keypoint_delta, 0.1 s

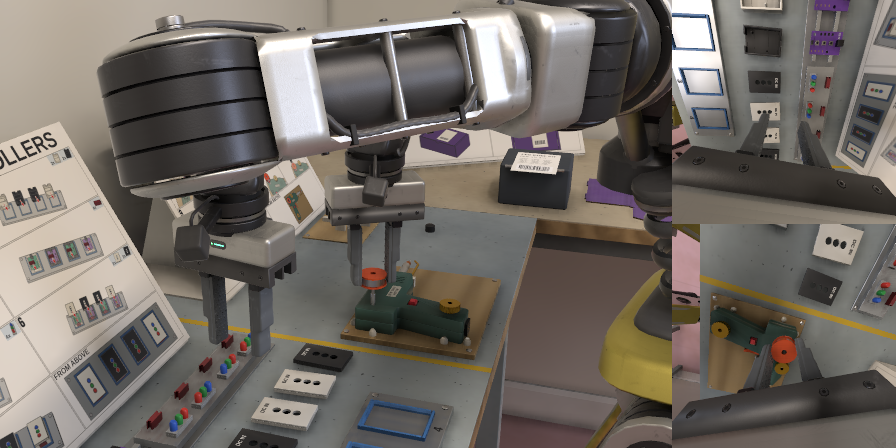R 43 413 903, 0 100 0, -98 0 -19, 31. L -98 393 712, 0 100 0, -87 0 50, 41. Base. Camera 495, 0 36 93, 100 1 0

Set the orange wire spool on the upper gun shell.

R500501500495500499505500501 L500500500 B500500500
